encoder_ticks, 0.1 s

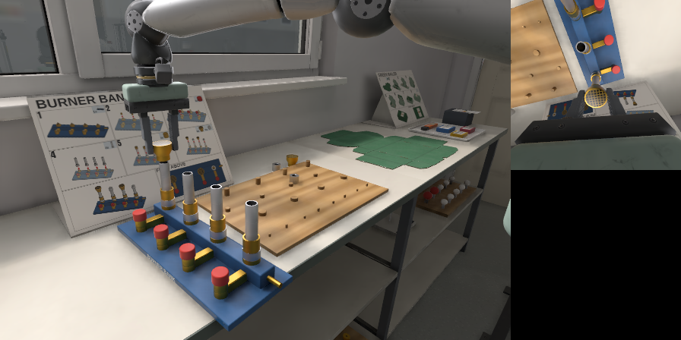R joints 36 70 -11 30 11 80 38, 606 -463 181, 0 0 -100, 98 18 0, 39. Torso joints 544. Base. Camera 655 156 358, -35 -86 -36, -93 37 1
2463,2847,1921,2389,2170,2963,2476,39,544,0,0,2048

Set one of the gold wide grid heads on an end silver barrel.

2462,2844,1921,2397,2170,2958,2475,0,544,0,0,2048
